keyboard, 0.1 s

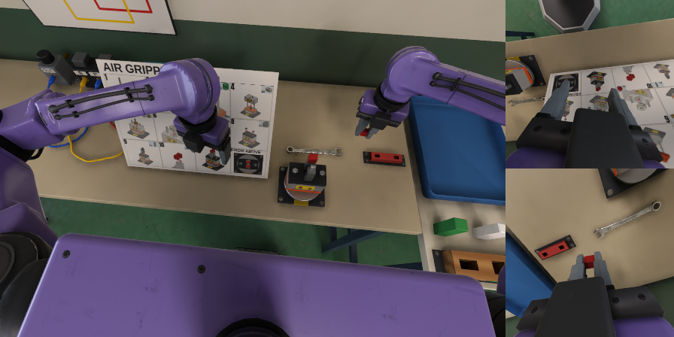R 295 555 357, 0 100 1, -95 -1 32, 18. L -98 505 270, 0 100 0, -92 0 40, 70. Base. Head 6 66. Camera 679, 0 91 41, 100 0 0

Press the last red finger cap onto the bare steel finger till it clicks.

R> a19 r15 s14 q1 x18
